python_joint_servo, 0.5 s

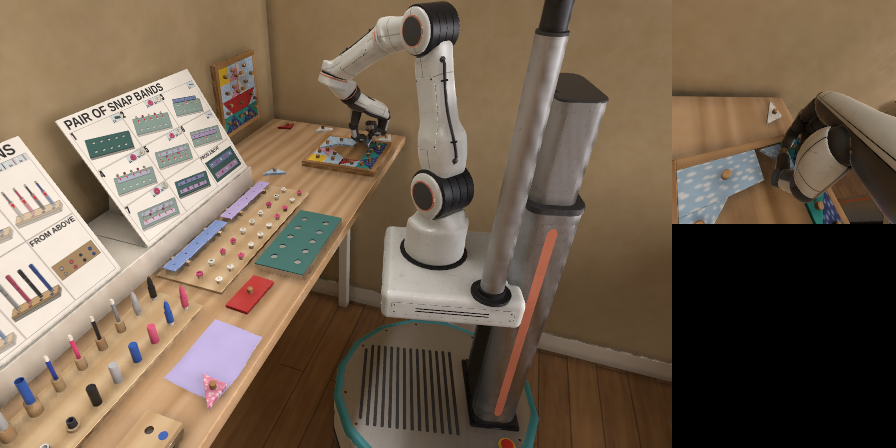R joints 50 9 112 -67 78 98, 265 -480 34, 2 -12 -99, -84 -54 5, 0, tips 24 51 154, 26 81 156, 9 62 99, -14 58 88, -30 57 79. Torso joints 390. Base. Camera 192 991 640, 10 -84 -54, -99 -12 0
arm.servo_j([0.875, 0.163, 1.951, -1.169, 1.364, 1.719])
arm.gripper.move(0.000)
arm.move_thumb(0.024, 0.051, 0.154)
arm.move_index(0.026, 0.081, 0.156)
arm.move_middle(0.009, 0.062, 0.099)
arm.move_ring(-0.014, 0.058, 0.088)
arm.move_little(-0.030, 0.057, 0.079)
torso.move(0.390)
base.move(0.000, 0.000, 0.000)

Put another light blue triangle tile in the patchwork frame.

arm.servo_j([0.879, 0.175, 1.951, -1.171, 1.350, 1.732])
arm.move_thumb(0.024, 0.053, 0.154)
arm.move_index(0.026, 0.080, 0.156)
arm.move_ring(-0.014, 0.058, 0.087)
